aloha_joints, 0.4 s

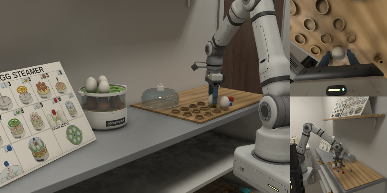R joints 97 20 112 0 49 -78, 3 -470 46, 0 0 -100, -32 -95 0, 54. Torso joints 433. Base. Camera 998 974 477, -41 -88 -24, -91 42 0
[1.690, 0.347, 1.948, -0.001, 0.848, -1.369, 0.49, 0.433, 0.000, 0.000, 0.000]

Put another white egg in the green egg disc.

[1.690, 0.348, 1.948, 0.000, 0.847, -1.362, 0.46, 0.433, 0.000, 0.000, 0.000]
